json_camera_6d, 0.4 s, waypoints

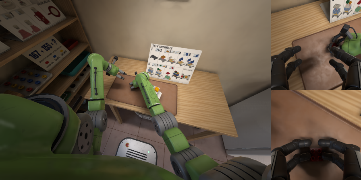R 7 -46 857, -16 12 98, 94 -28 19, 12, tips 19 -16 128, 18 12 128, -18 21 130, -18 -20 130. L -122 -132 724, 35 9 93, 79 51 -35, 72, tips 18 44 147, 18 -44 147, -18 -44 146, -18 44 147. Base. Head 15 56. Camera 697, 0 -56 -83
{"right": {"position": [0.007, -0.046, 0.857], "rotation": [-0.296, -0.953, 0.071, 0.941, -0.278, 0.191], "gripper": 0.012, "thumb": [0.019, -0.016, 0.128], "index": [0.018, 0.012, 0.128], "middle": [-0.018, 0.021, 0.130], "ring": [-0.018, -0.020, 0.130]}, "left": {"position": [-0.122, -0.132, 0.724], "rotation": [0.505, -0.856, -0.109, 0.787, 0.509, -0.347], "gripper": 0.072, "thumb": [0.018, 0.044, 0.147], "index": [0.018, -0.044, 0.147], "middle": [-0.018, -0.044, 0.146], "ring": [-0.018, 0.044, 0.147]}, "base": [0.000, 0.000, 0.000], "head": [0.266, 0.970]}

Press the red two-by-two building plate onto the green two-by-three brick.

{"right": {"position": [0.014, -0.058, 0.830], "rotation": [-0.348, -0.936, 0.058, 0.918, -0.328, 0.223], "gripper": 0.007, "thumb": [0.019, -0.014, 0.128], "index": [0.018, 0.009, 0.127], "middle": [-0.018, 0.009, 0.125], "ring": [-0.018, -0.009, 0.125]}, "left": {"position": [-0.122, -0.132, 0.724], "rotation": [0.507, -0.855, -0.110, 0.787, 0.511, -0.347], "gripper": 0.072, "thumb": [0.018, 0.044, 0.147], "index": [0.018, -0.044, 0.147], "middle": [-0.018, -0.044, 0.146], "ring": [-0.018, 0.044, 0.147]}, "base": [0.000, 0.000, 0.000], "head": [0.267, 0.970]}
